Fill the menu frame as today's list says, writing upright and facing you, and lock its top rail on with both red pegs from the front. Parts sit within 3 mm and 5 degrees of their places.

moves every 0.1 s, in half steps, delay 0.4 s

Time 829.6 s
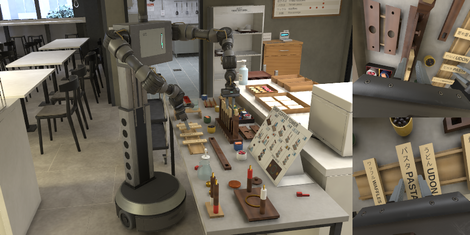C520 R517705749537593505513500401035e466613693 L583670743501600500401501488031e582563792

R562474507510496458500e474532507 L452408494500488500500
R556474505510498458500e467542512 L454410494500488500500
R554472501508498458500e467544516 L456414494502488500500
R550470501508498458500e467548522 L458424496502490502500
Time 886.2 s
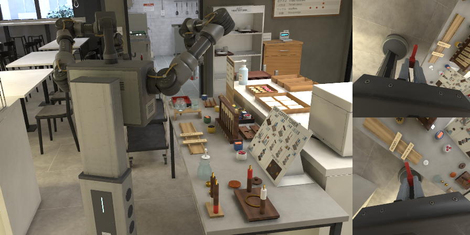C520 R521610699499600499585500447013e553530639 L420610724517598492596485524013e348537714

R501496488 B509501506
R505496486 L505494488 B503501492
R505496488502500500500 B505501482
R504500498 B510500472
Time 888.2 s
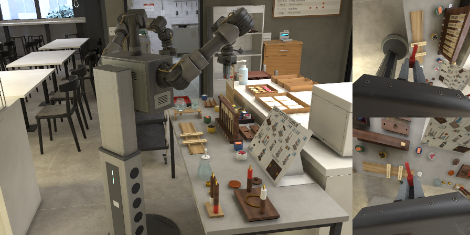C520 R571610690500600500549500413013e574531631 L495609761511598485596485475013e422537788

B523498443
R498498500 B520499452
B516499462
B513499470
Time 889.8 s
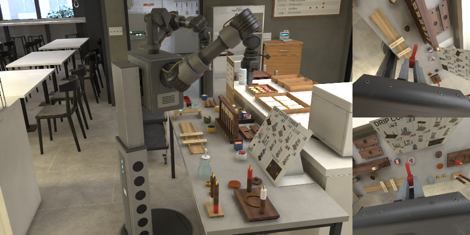C520 R592610652500600500513500401013e571530593 L548609746505598482579485441013e496537799

R479548561 L501564556504528502500
R476556575 L504578570506534502500
R472564581 L506586576506538502500
R470564581e528522584 L508584577506538502500
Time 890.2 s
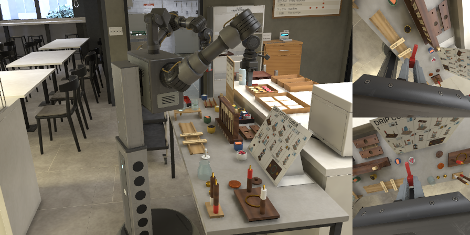C520 R591612654500600500513500401013e572531594 L548612748504598482577486438013e496538799

R468564576 L512582573508538502500
R468564574 L516580573508538502500e524532501
R468566576 L524576575508538502500e528528493
R470566579500502500500 L530570580508538502500
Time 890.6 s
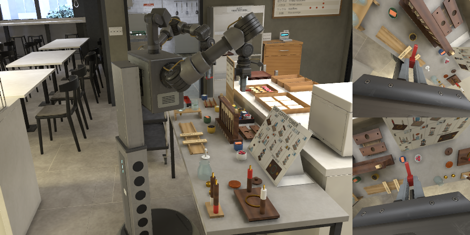C520 R586624669500600499513500401013e578535607 L549628762498599485560489421013e498546804

R472564581 L538562586508538502500
R472560581 L540556586508536502500
R472560581 L535560570506530502500
R474562577e494546588 L524568547504520502500e532556494
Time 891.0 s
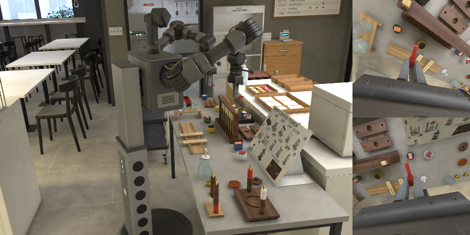C520 R579637684500600500512500401013e583541625 L553644777492599491537495407013e503553804

R481570559e494550572 L513564523502510500500e520554505
R488574537e501552552 L506550508e510542505
R493566520 L502526500
R498548504 L500508496
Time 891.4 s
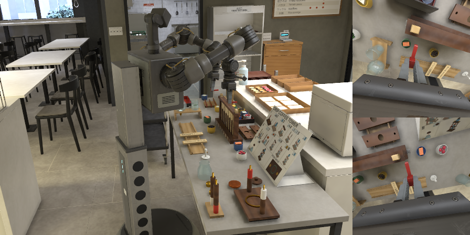C520 R574650701499600499512499401013e584550645 L560657793488599498514499401013e511560801

R500526498
hold
hold
R498498500
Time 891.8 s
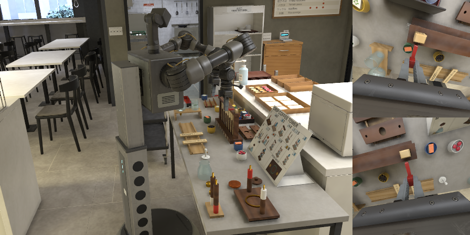C520 R572665709500600499512499401013e584562658 L561665796488599498512500401013e514569801

hold
hold
hold
hold
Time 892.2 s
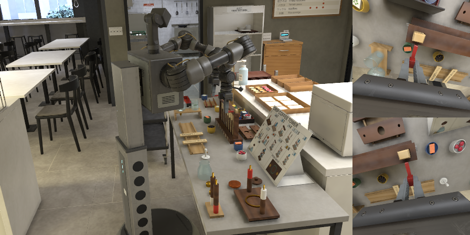C520 R572666708500600500512500401013e584563658 L561665795488599498512500401013e514569802

R506502500 L504504500
R512506499 L510510501
R516506499 L514508501
R516504501 L516504501
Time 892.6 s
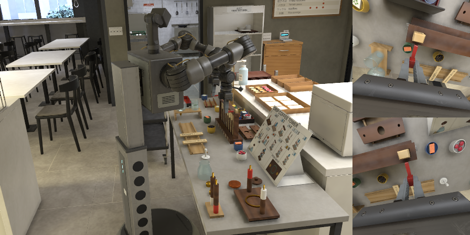C520 R571666708500600500512500401013e584563658 L561665795488599498512500401013e514569802

R518500501 L518500501
R522498501 L520498503
R528498501500502498500 L528498503
R534500502 L534498504
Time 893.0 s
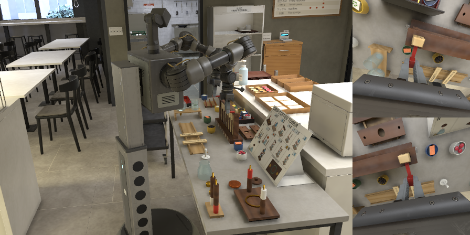C520 R574667708499600500512500401013e585564657 L564667795488599498512500401013e516570800

R536500502 L536500504
R534500502 L534500504
R532498502 L530500504502500496500
R530498502 L528500503
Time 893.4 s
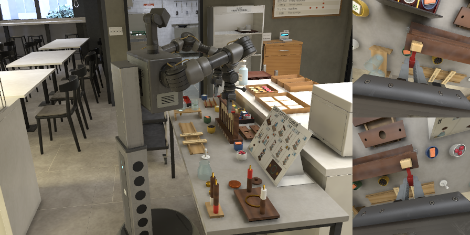C520 R577667709499600500512500401013e585565657 L566666796487599498512499401013e519571797

L522500501
hold
hold
hold
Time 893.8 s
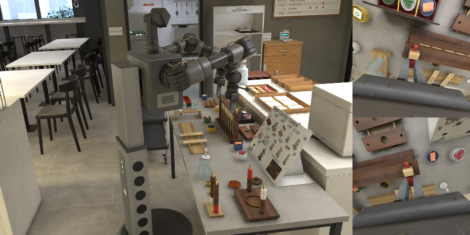C520 R581667709499600500512500401013e586565657 L571666796488599499512500401013e522573793

hold
R508500498 L508500500
R504500498 L502500500
R502500498 L500500498
hold
L504500498
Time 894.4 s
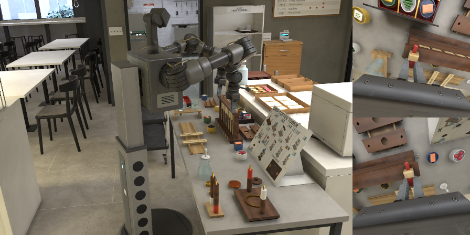C520 R582667709499600500512500401013e586565657 L572666796487599499512500401013e523573792

R506498498500500498513 L506500498500500500513
hold
L506500500
hold
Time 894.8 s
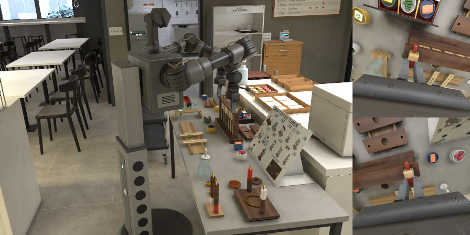C520 R582667709500600500512500401013e586565657 L572667796489599499512500401013e522572793

R500500500
L498498500
R500496500 L500496500
R500480500 L500480498
